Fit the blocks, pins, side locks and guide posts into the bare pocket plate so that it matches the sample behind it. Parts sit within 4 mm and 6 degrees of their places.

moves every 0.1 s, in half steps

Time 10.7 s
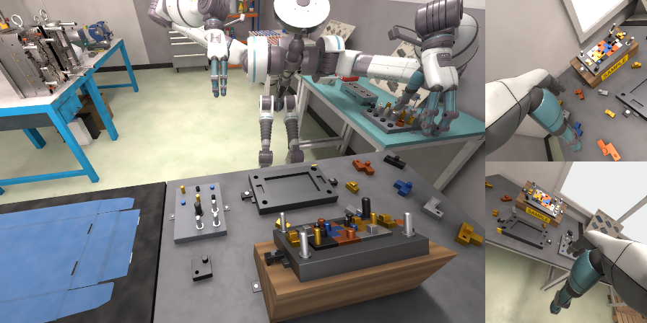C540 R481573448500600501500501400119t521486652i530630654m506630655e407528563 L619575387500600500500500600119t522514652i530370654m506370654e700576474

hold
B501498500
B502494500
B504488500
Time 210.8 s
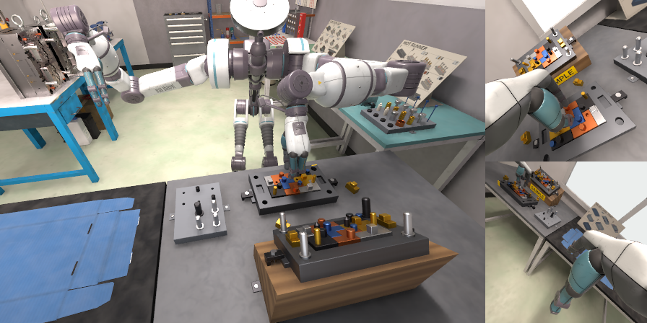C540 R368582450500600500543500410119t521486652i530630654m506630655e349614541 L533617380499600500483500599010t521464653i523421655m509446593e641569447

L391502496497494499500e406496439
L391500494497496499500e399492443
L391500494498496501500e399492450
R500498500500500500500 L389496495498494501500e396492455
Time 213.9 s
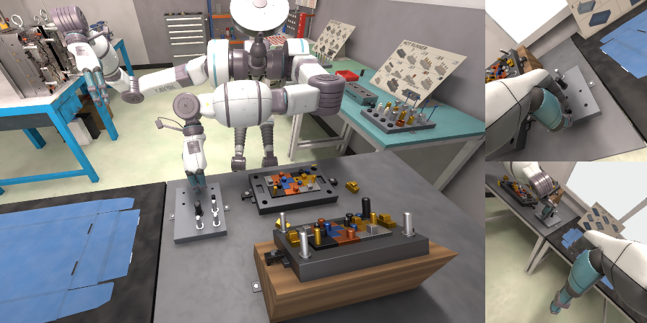C540 R368582450500600500543500410119t521486652i530630654m506630655e349614541 L461631377500600497471503596010t521464653i523421655m509446593e567574424

Le498490501
hold
hold
Li500501500
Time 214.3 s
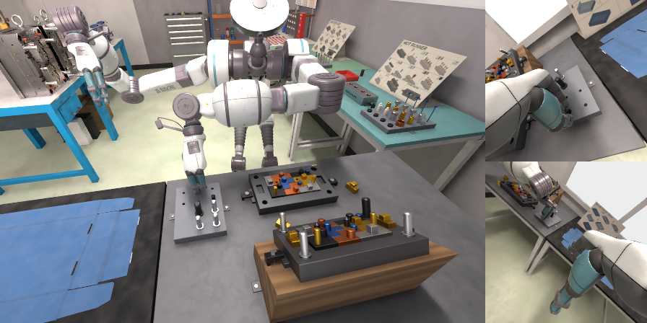C540 R368582450500600500543500410119t521486652i530630654m506630655e349615541 L461631377500600497471503596010t521464653i523421655m509446593e567573424

Lt500496500i500504500
Li500505500
Li500505500
Lt500497500i500505500
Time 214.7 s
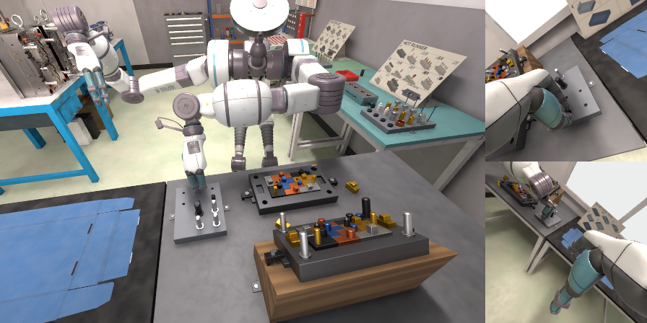C540 R368582450500600500543500410119t521486652i530630654m506630655e349614541 L461631377500600497471503596004t521460653i524426655m509446593e567573424

Lt500497500i501505500
Lt500497500i501505500
Lt500501500i500502499
Lt500497499i500505498m500500499
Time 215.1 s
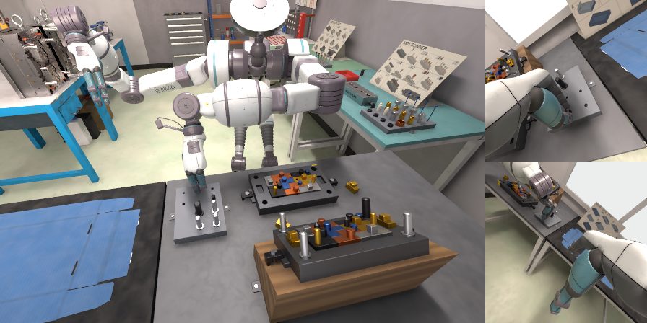C540 R368582450500600500543500410119t521486652i530630654m506630655e349614541 L461631377500600497471503596002t521459653i524428655m509446593e567573424

Lt501493498i501508497m500500496
Lt501491498i502510497
Lm500500496
Lm500500496
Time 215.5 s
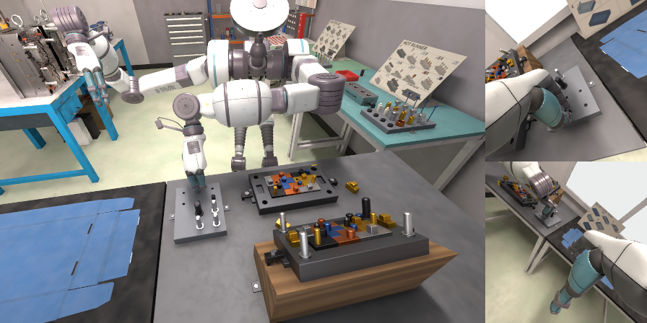C540 R368582450500600500543500410119t521486652i530630654m506630655e349615541 L461631377500600497471503596000t521457653i525429655m509446588e567573424

L500498500m500500496
L500496500m500500496
L500492500m500500496
L500488500
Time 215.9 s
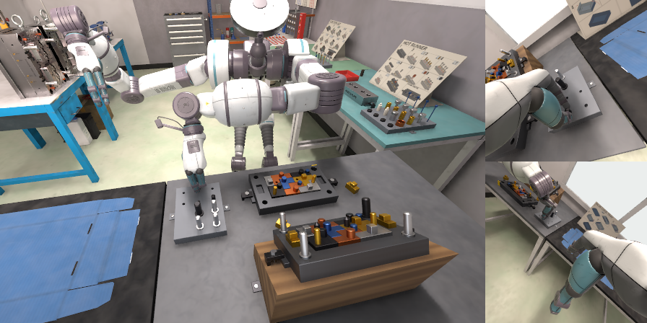C540 R368582450500600500543500410119t521486652i530630654m506630655e349615541 L461630377500600497471503596000t521457653i525429655m509445583e567573424

L500484500m500500496
L500482500
L500482500
L500482500m500499498
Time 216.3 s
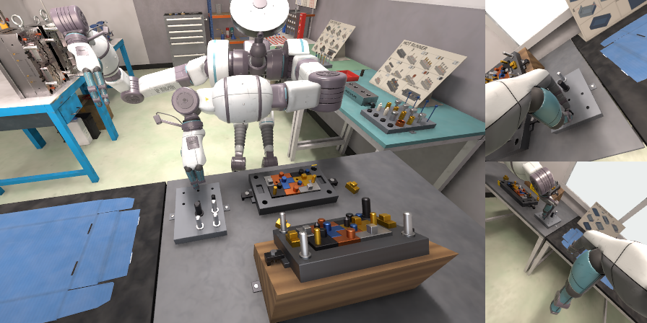C540 R368582450500600500543500410119t521486652i530630654m506630655e349614541 L461626377500600497471503596000t521458653i525429655m509445580e567571424

L500484500
L500488500
L500494500
hold
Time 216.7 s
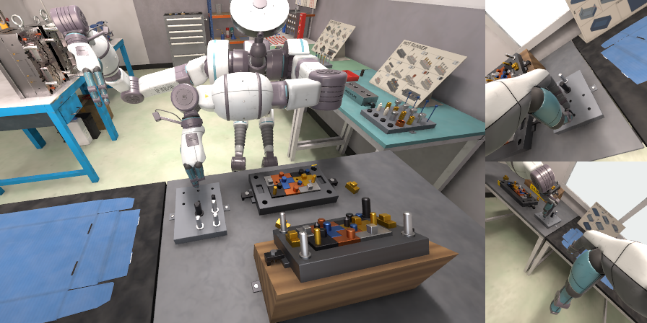C540 R368582450500600500543500410119t521486652i530630654m506630655e349614541 L461624377500600497471503596000t521458653i525429655m509444578e567570424

Lt503492498
hold
Lm499501502
hold
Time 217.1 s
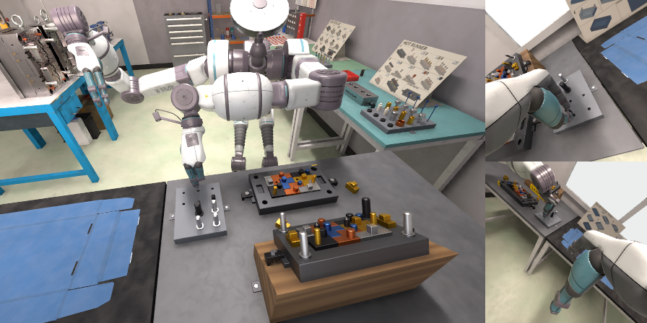C540 R368582450500600500543500410119t521486652i530630654m506630655e349614541 L461624377500600497471503596000t522458653i525429655m508445579e567570424

hold
Lm500501501
hold
Lm500501501
Lt501492497m500501501
hold
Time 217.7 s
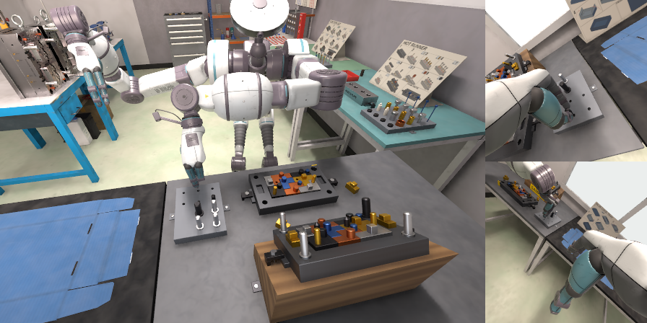C540 R368582450500600500543500410119t521486652i530630654m506630655e349614541 L461624377500600497471503596000t521457653i525429655m508447581e567570424

hold
hold
L517486501500494500500
L535470503500490500500
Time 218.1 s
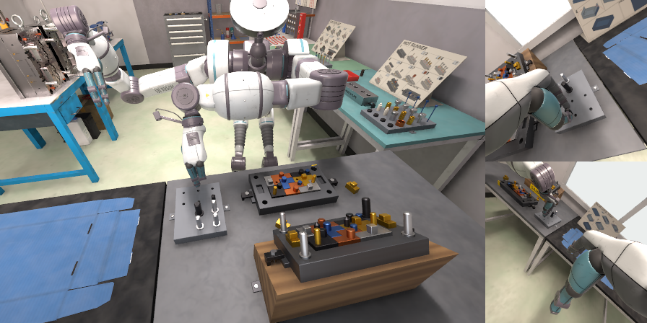C540 R368582450500600500543500410119t521486652i530630654m506630655e349615541 L463623377500600497468503595000t521457652i525429655m508447581e567570424

L554460505501484502500e541478503
L568460507503480501500e548472505
L582462504503476501500e556448511
L590470506504474501500e559428518
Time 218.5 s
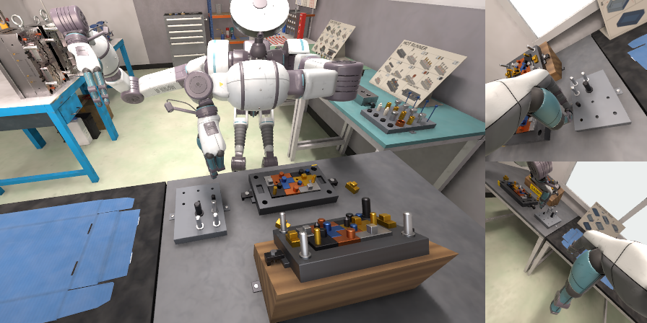C540 R368582450500600500543500410119t521486652i530630654m506630655e349615541 L478615378499600498455501589000t521457652i525429655m508447581e577563426

L599480507504470501500e565426523
L604490509504468501500e563434525
L606494507503468501500e570450525
L606500509504470501500e570476521
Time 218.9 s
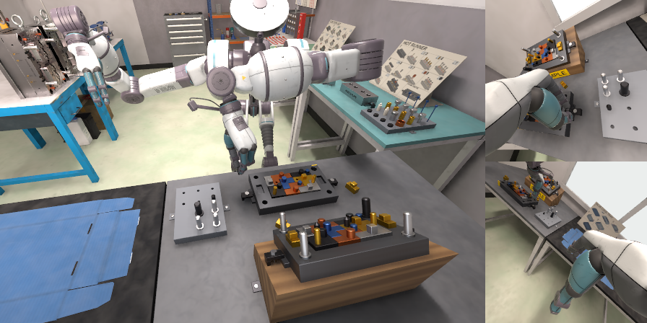C540 R368582451500600500543500410119t521486652i530630654m506630655e349615541 L499613380497600499436499577000t521457652i525429655m508447581e592550431

L604500507504470501500e563466525
L599506507504470501500e559468526
L591510507502472499500e560488522
L580520507502476499500e553510514
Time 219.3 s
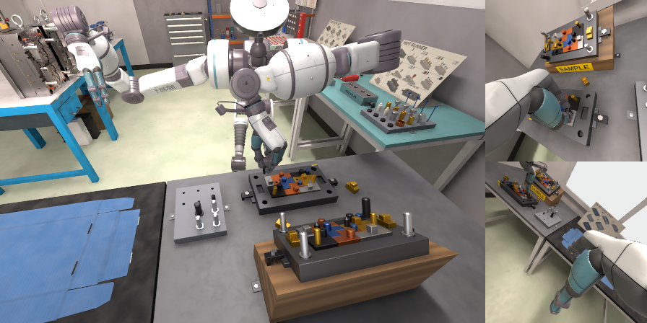C540 R368582451500600500543500410119t521486652i530630654m506630655e349615541 L519614381496600500422497562000t521457652i525429655m508447581e606546435

L563530504502482499500e541514509
L545534502502486499500
L526532502502492499500
L513526500500496500500
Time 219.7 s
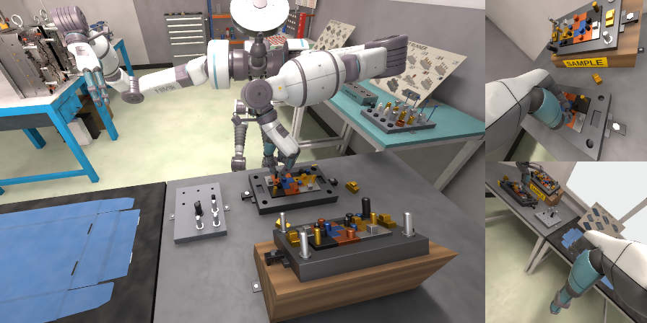C540 R368582450500600500543500410119t521486652i530630654m506630655e349615541 L527621382495600501417496555000t521457652i525429655m508447581e613549437

L504518501500498500500
L502508499
L500502500
hold
hold
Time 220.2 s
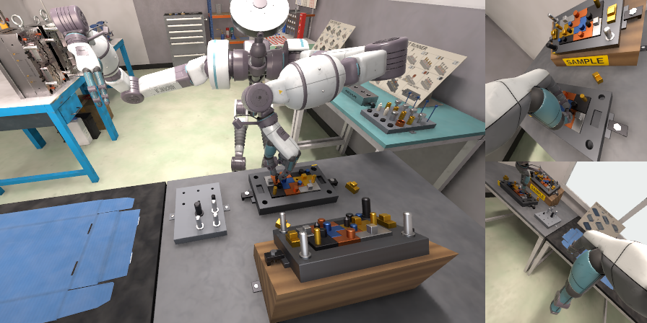C540 R368582450500600500543500410119t521486652i530630654m506630655e349614541 L528623382495600501416496555000t521457652i525429655m508447581e613551436

hold
hold
L500504500497500499500
L501508502496500499500
L499510503
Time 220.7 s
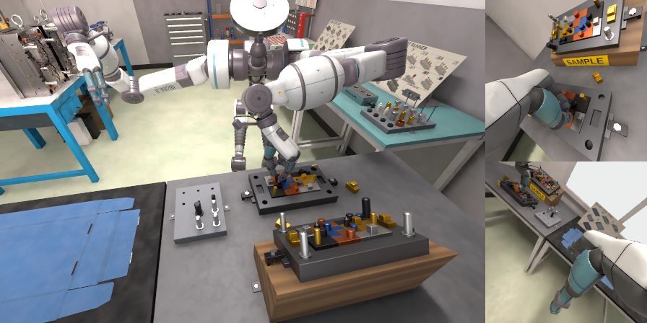C540 R368582450500600500543500410119t521486652i530630654m506630655e349614541 L528624382496600499416497555000t521457652i525429655m508447581e613551436

L500508500
L500506500
L500508500
L500510500
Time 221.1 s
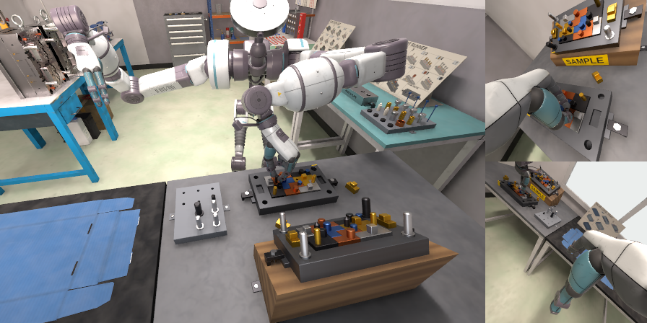C540 R368582450500600500543500410119t521486652i530630654m506630655e349614541 L528625382496600498416497555000t521457652i525429655m508447581e613552436

L500514500
L500516500
L500518500
hold
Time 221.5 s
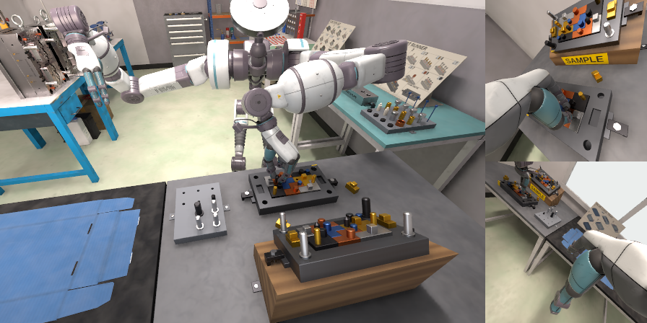C540 R368582450500600500543500410119t521486652i530630654m506630655e349615541 L528627382496600498416497555000t521457652i525429655m508447581e613553436

hold
hold
hold
hold
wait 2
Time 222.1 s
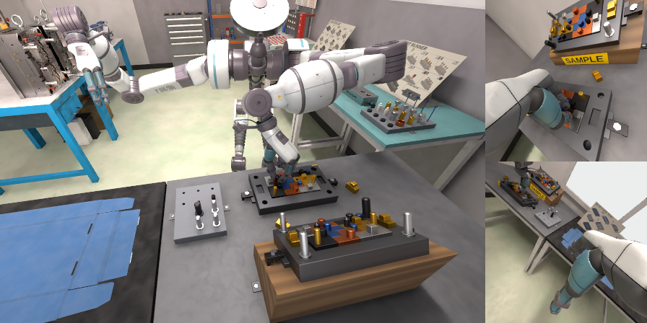C540 R368582451500600500543500410119t521486652i530630654m506630655e349615541 L528627382496600498416497555000t521457652i525429655m508447581e613553436

L498500501
L498496501
L500488500e497486503
L500482500
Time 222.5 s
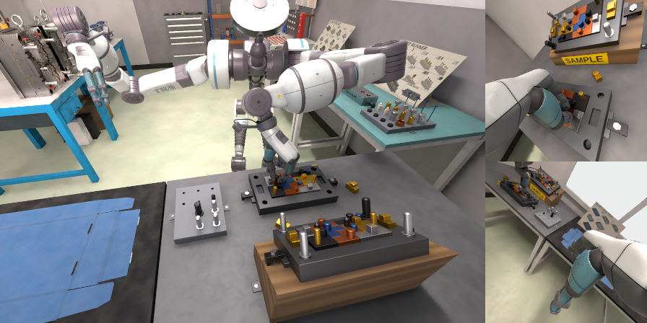C540 R368582450500600500543500410119t521486652i530630654m506630655e349614541 L528626382496600499416497555000t521457652i525429655m508447581e613552436

L500484500
L500490500
hold
L500498500
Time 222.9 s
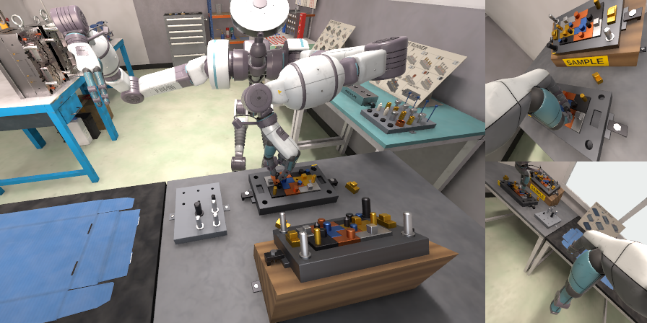C540 R368582450500600500543500410119t521486652i530630654m506630655e349614541 L528623382496600499416497555000t521457652i525429655m508447581e613550437

hold
hold
hold
L497500503489500493500
L494502506478498486500
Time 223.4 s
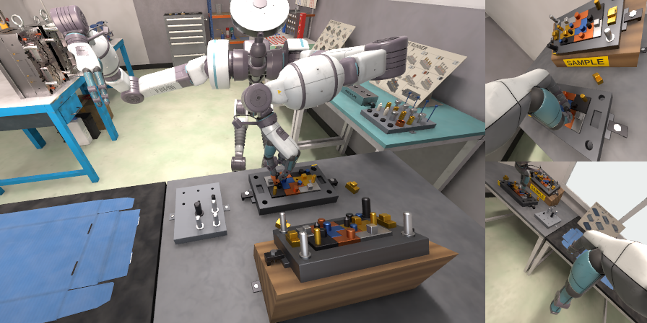C540 R368582450500600500543500410119t521486652i530630654m506630655e349614541 L528623382497600496416500555000t521457652i525429655m508447581e613550436

L490504508475498483500
L490506508478500484500e461472496
L495506504486500490500e470474499
hold
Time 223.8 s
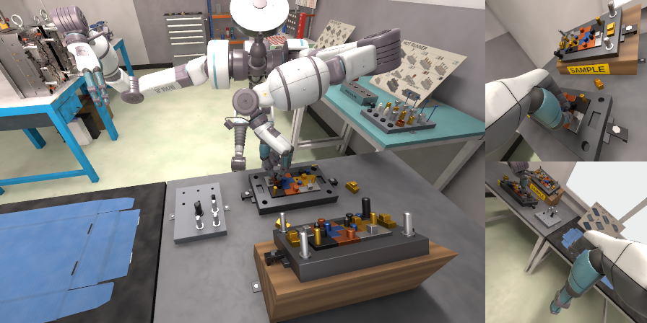C540 R368582450500600500543500410119t521486652i530630654m506630655e349614541 L526624382507598481417517553000t521457652i525429655m508447581e606545436

hold
hold
hold
hold
L500502500
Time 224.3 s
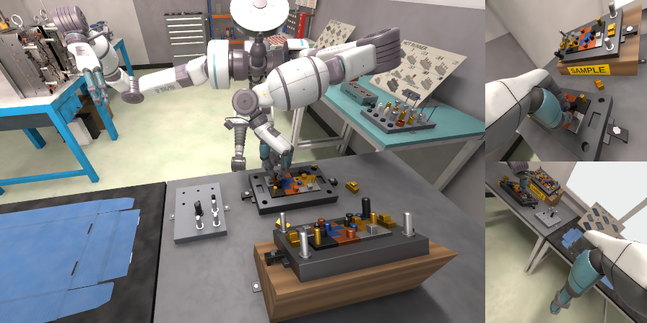C540 R368582450500600500543500410119t521486652i530630654m506630655e349614541 L527624382508598481417517553000t521457652i525429655m508447581e606545436

L500504500
L500506500
L500508500
L500508500
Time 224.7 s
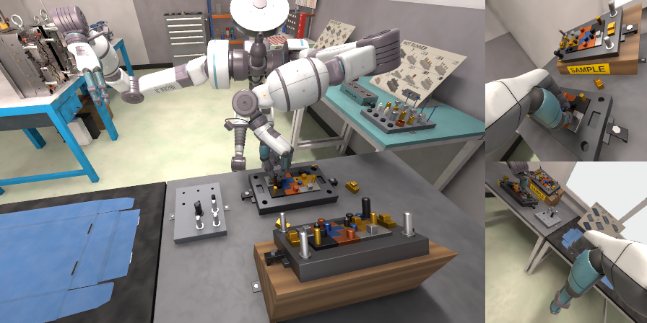C540 R368582450500600500543500410119t521486652i530630654m506630655e349615541 L527625382508598481417517553000t521457652i525429655m508447581e605546435

L500506500
L500506500
L500506500
hold
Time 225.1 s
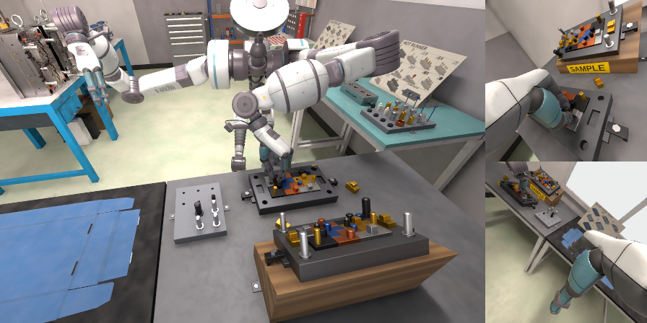C540 R368582450500600500543500410119t521486652i530630654m506630655e349614541 L527626383507598481417517553000t521457652i525429655m508447581e605547435

L499504498
hold
hold
hold
Lt501496499i501504499m500501501
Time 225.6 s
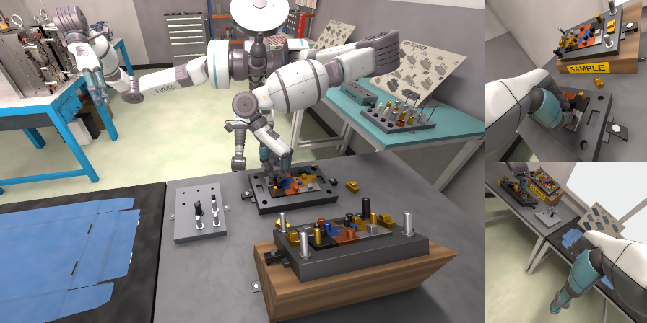C540 R368582451500600500543500410119t521486652i530630654m506630655e349615541 L527626382507598481417517553000t521457652i525429655m508447581e605547435

Lt500501500i500501500m500500499
Li500499500m500499500
Lt500501500m500499500
Li500499500
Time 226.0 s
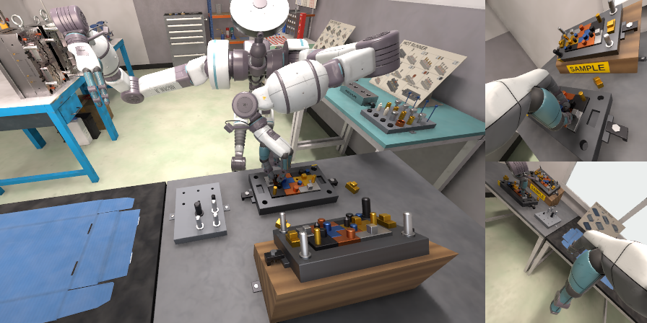C540 R368582450500600500543500410119t521486652i530630654m506630655e349615541 L527627382508598481417517553001t520459652i525428655m508447581e605547435

L500500500t501501500i500499500
Lt500504500i499496500
Lt501505500i499495499
Lt500503500i499497500
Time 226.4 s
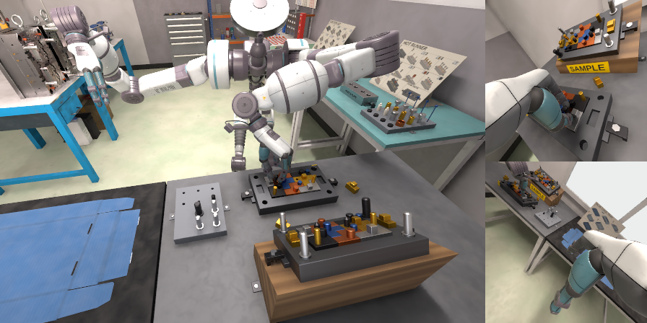C540 R368582450500600500543500410119t521486652i530630654m506630655e349615541 L527627382508598481417517553006t520462652i524425655m508447582e605547435

Li500498500m500500502
L500496500t500499500i499498500m500501504
L500490500i500498500m500500503
L500480500m500500503e497484505
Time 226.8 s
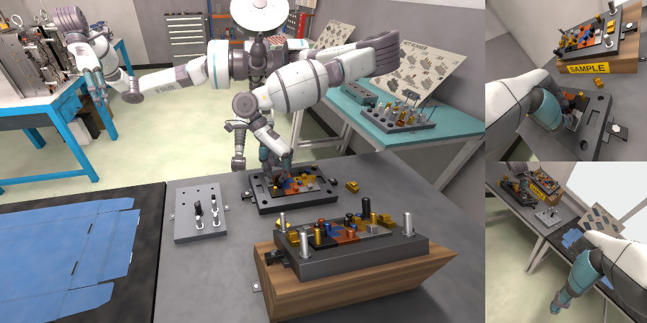C540 R368582450500600500543500410119t521486652i530630654m506630655e349614541 L527626382508598481417517553008t521462652i524422655m508447585e605547435

L500474500t501500501i500499500m501500503
L491470499502500499500
L477474493504500501500m500500503
L458472487504500501500t500501500m500500503
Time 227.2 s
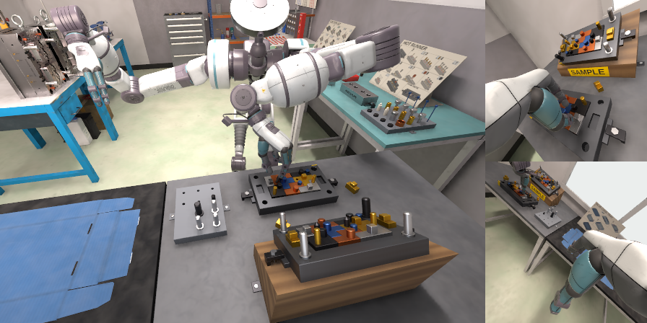C540 R368582451500600500543500410119t521486652i530630654m506630655e349614541 L525620382507598482417516553008t521463653i524421655m509447588e604543436

L441468482505500503500m500500503e449486492
L427468478505500503500m500499503e433488489
L415472474507500502500e422494486
L408484472508500504500m500499502e412504483
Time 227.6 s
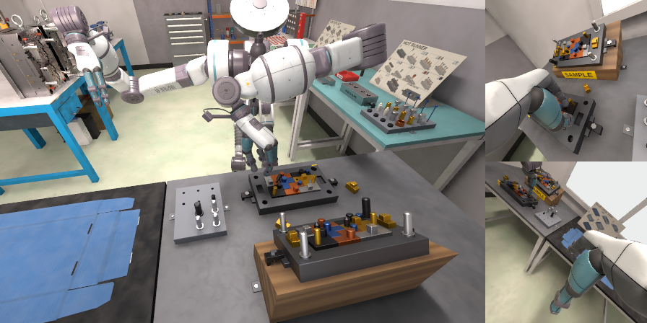C540 R368582450500600500543500410119t521486652i530630654m506630655e349614541 L510614378506599486416513553010t521463653i524420655m509447591e590542433

L404498471508500504500e406512483
L406514470508500504500m500499501e406524483
L406528470508500504500e409532486
L415538474508502504500
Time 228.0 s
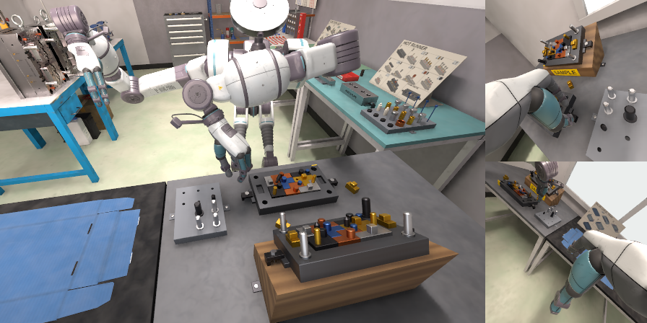C540 R368582450500600500543500410119t521486652i530630654m506630655e349614541 L490616372504600493416507554010t521463653i524420655m509446593e570546430

L425540477505502503500
L439536480503500503500
L455530486501500504500e461550490
L473520490501500502500e480548490
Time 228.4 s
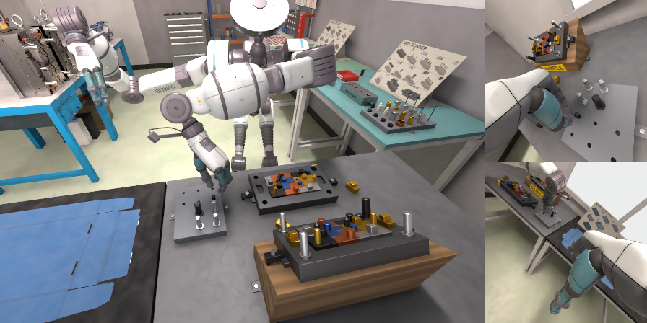C540 R368582450500600500543500410119t521486652i530630654m506630655e349614541 L476623368503600497416504554010t521463653i524420655m509446593e557555428

L485514494e494536494
Le498522494
hold
hold
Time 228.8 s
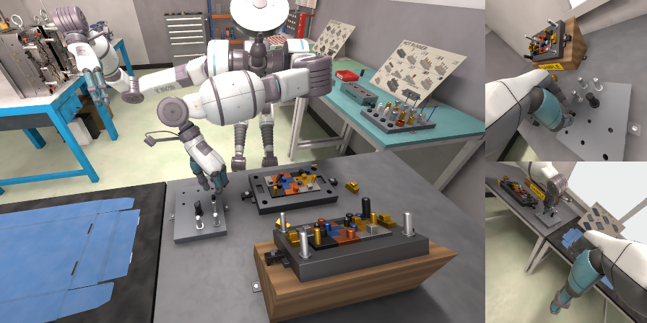C540 R368582450500600500543500410119t521486652i530630654m506630655e349615541 L474625367502600498416503554010t521463653i524420655m509446593e555561427

L500500500
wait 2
Lt500501501i499498501
Lt500512503i498485503
Lt500529503i498471502
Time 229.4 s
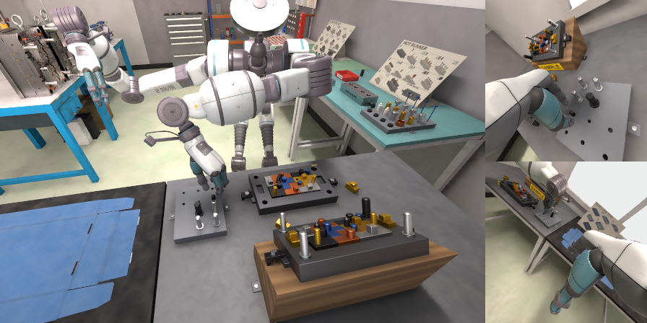C540 R368582450500600500543500410119t521486652i530630654m506630655e349614541 L474625367502600497416503554022t521470655i522411657m509446593e555561427

Lt500540500i499459498
Lt501538496i500467496
Lt500524495i500480495
Lt500511497
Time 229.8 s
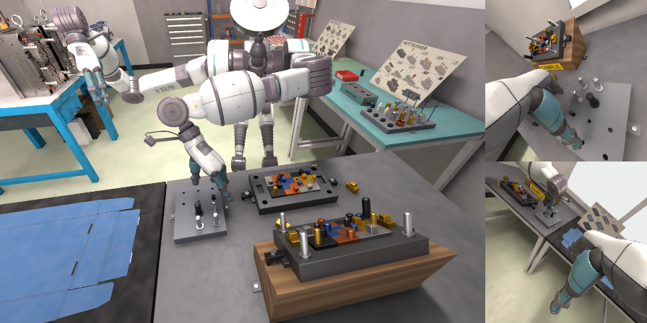C540 R368582450500600500543500410119t521486652i530630654m506630655e349615541 L474625367502600497416503554081t521512652i522375654m509446593e555561427

hold
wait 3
L503498501t500492501i500503500
L505496503t500489501i500507500
L509492503499500503500t500487501i500509500e511486501
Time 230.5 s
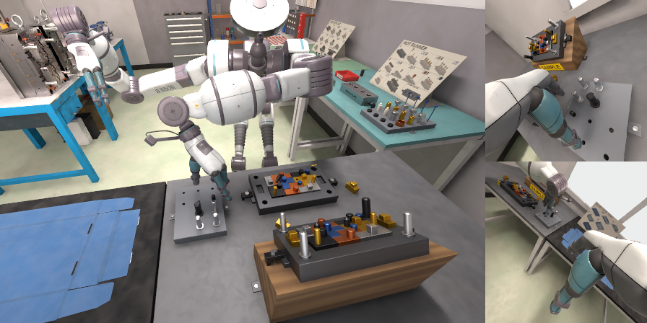C540 R368582450500600500543500410119t521486652i530630654m506630655e349615541 L475624367502600497416503554073t521507653i522381656m509446593e556560427

L511490503t500489500i500507498e514476504
L516488505499502503500t500489500i500507499e520472504
L517486507t500489500i500508500e521470506
L523484507499502503500t500490498i500509496e528476503
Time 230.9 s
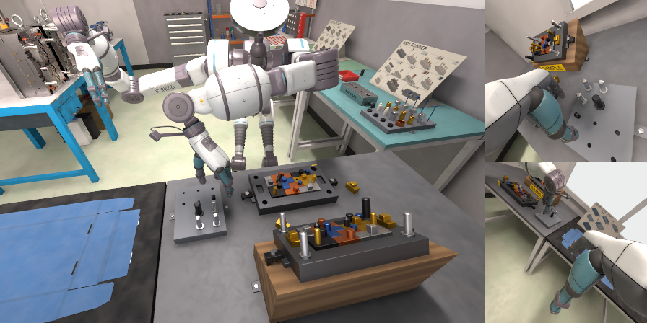C540 R368582450500600500543500410119t521486652i530630654m506630655e349614541 L478622368501600496416503555054t521493653i522391655m509446593e560555428

L526488508t501490491i501510490e535482503
L530486509497502503500t502489483i502510485
L535490509t502491483i502509485
L537492511497500503500t501494489i502509491
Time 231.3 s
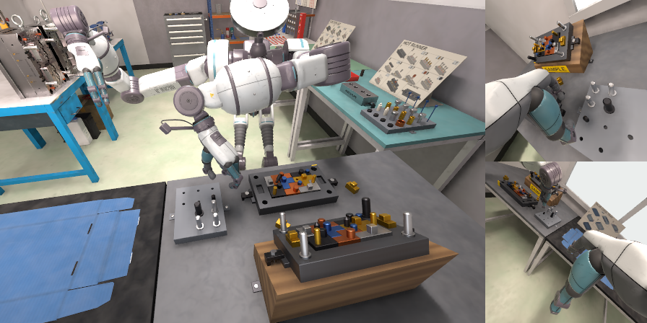C540 R368582450500600500543500410119t521486652i530630654m506630655e349615541 L484619370499600494417502556032t524478638i524406639m509446593e568552428

L537494511497500503500t501493495i502509496
L537498511497502503500t500491498i501510499
L538498513497502503500t500491500i501510500
L540500512497502503500i501505500e553490508
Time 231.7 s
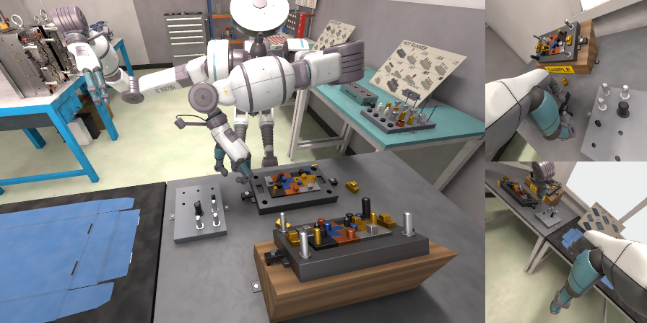C540 R368582450500600500543500410119t521486652i530630654m506630655e349615541 L492619372496600491418502557017t524469633i526418635m509446593e579551429

L540500512497502503500t500494500i500505500
L540500512497502503500t500497500i500501500
L540500512497502503500t500503499i500504499m500500499
L540500512497502503500t500503500i500501500m499500500
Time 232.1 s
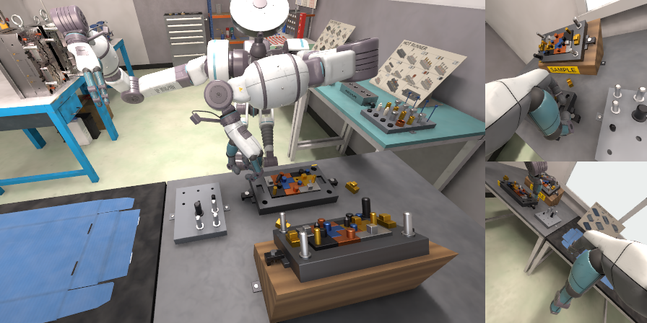C540 R368582450500600500543500410119t521486652i530630654m506630655e349615541 L500619375493599488419501558011t524465633i526422635m509446593e590550430

L538502513497502503500t500499500m500500501
L537502511497502503500t500496500m500500501e546494512
L539500510497502503500t500495500
L540500512497500503500t500499499i500501499
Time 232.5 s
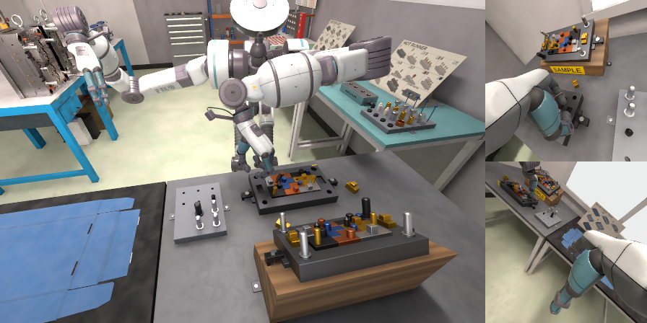C540 R368582450500600500543500410119t521486652i530630654m506630655e349615541 L508619377491599486419501559009t524463633i526423635m509446593e600549433

L540504512497502503500t501498499i501503499m500500498
L540508512497502503500t500498500i500499500m500500499
L537510511497502503500t500499500i500501500
L535512511497502503500t500499501i500498501m500500501e540504514
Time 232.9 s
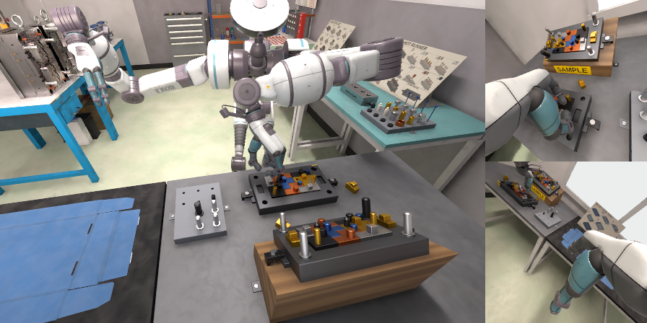C540 R368582450500600500543500410119t521486652i530630654m506630655e349615541 L516620379488598483420500560006t524461633i527423635m509446592e610551435

L535514509497502503500i500499500e543504515
L533516510e540506514
L528516509499500503500e531508511
L523518507499500503500
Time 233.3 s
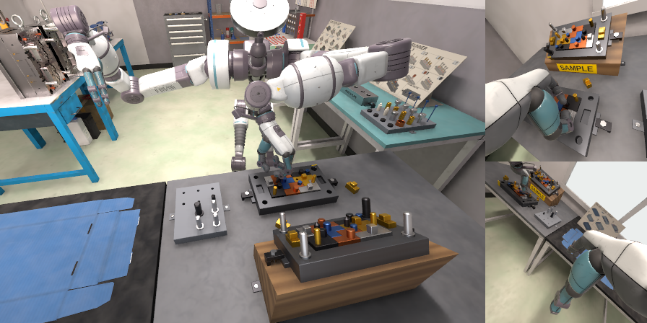C540 R368582450500600500543500410119t521486652i530630654m506630655e349615541 L523623381486597482421500561006t524461634i527423635m509446593e618552438

L519516506499500503500
L516514505499500503500
L514510504
L509508503
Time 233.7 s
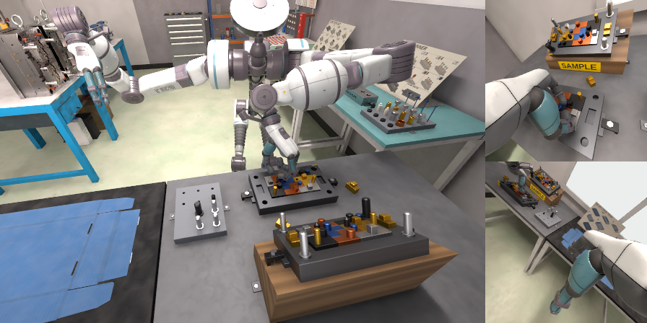C540 R368582450500600500543500410119t521486652i530630654m506630655e349615541 L527626382484597481421499561006t524461634i527423635m509446593e622554439

L507506502
hold
hold
L500500500
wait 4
L498510501500502500500
